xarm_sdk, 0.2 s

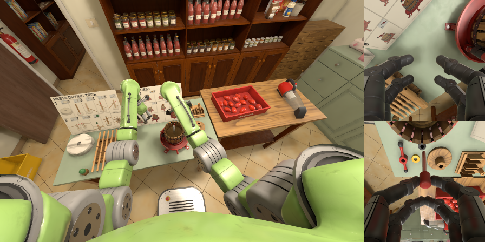R 518 -91 264, 5 -40 -92, 99 12 0, 11, tips 18 -12 146, 18 15 147, -18 5 145, -18 -5 145. L 582 199 208, 0 0 -100, -63 -78 0, 34, tips 19 25 146, 18 -25 147, -18 -25 146, -18 25 146. Base. Head -5 56. Camera 105 -5 857, 55 -5 -83, -10 -100 0
right.set_servo_cartesian([517.6, -91.5, 264.2, 179.9, 23.6, 96.7])
right.set_gripper_position(77)
right.move_thumb(18.0, -11.9, 146.5)
right.move_index(18.4, 15.4, 146.5)
right.move_middle(-18.4, 4.9, 145.2)
right.move_ring(-18.4, -5.0, 145.1)
left.set_servo_cartesian([581.6, 199.1, 208.4, 179.9, -0.1, -38.9])
left.set_gripper_position(227)
left.move_thumb(18.6, 24.9, 146.4)
left.move_index(18.4, -24.7, 146.5)
left.move_middle(-18.4, -25.1, 146.3)
left.move_ring(-18.4, 25.1, 146.2)
base.move(0.0, 0.0, 0.0)
head.move(-5.5, 56.1)

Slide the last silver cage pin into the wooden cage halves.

right.set_servo_cartesian([516.2, -86.2, 251.4, 180.0, 23.6, 95.4])
right.set_gripper_position(0)
right.move_thumb(18.1, 8.5, 136.6)
right.move_index(18.4, -13.5, 131.8)
right.move_middle(-18.4, -22.1, 130.0)
right.move_ring(-18.4, 20.6, 130.1)
left.set_servo_cartesian([581.5, 198.7, 208.6, 179.9, -0.1, -38.9])
left.move_index(18.4, -24.4, 146.5)
left.move_middle(-18.4, -25.2, 146.2)
left.move_ring(-18.4, 25.2, 146.1)
base.move(0.1, 0.1, 0.0)
head.move(-5.3, 56.0)
